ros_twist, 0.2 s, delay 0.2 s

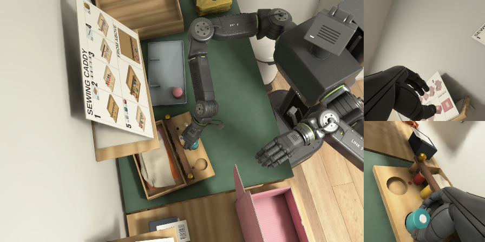R 570 -13 47, 0 0 -100, 94 34 0, 33, tips 13 15 104, 20 61 105, 5 61 105, -8 36 47, -18 35 43. L 492 241 490, 84 4 -54, -54 -3 -84, 26, tips 13 -20 104, 18 -59 105, 4 -59 105, -11 -60 102, -23 -61 92. Base. Camera 776 379 1458, -14 -33 -93, -87 49 -4

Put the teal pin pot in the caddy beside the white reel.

right_twist: {linear: {x: 0.000, y: 0.000, z: -0.012}, angular: {x: 0.00, y: 0.00, z: 0.00}}
right_gripper: {position: 0.018}
right_thumb: {thumb_x: 0.000, thumb_y: 0.000, thumb_z: 0.000}
right_index: {index_x: 0.000, index_y: 0.000, index_z: 0.000}
right_middle: {middle_x: 0.000, middle_y: 0.000, middle_z: 0.000}
right_ring: {ring_x: 0.000, ring_y: 0.000, ring_z: 0.000}
right_little: {little_x: 0.000, little_y: 0.000, little_z: 0.000}
left_twist: {linear: {x: 0.000, y: 0.000, z: 0.000}, angular: {x: 0.00, y: 0.00, z: 0.00}}
left_gripper: {position: 0.026}
left_thumb: {thumb_x: 0.000, thumb_y: 0.000, thumb_z: 0.000}
left_index: {index_x: 0.000, index_y: 0.000, index_z: 0.000}
left_middle: {middle_x: 0.000, middle_y: 0.000, middle_z: 0.000}
left_ring: {ring_x: 0.000, ring_y: 0.000, ring_z: 0.000}
left_little: {little_x: 0.000, little_y: 0.000, little_z: 0.000}
cmd_vel: {linear: {x: 0.000, y: 0.000}, angular: {z: 0.00}}
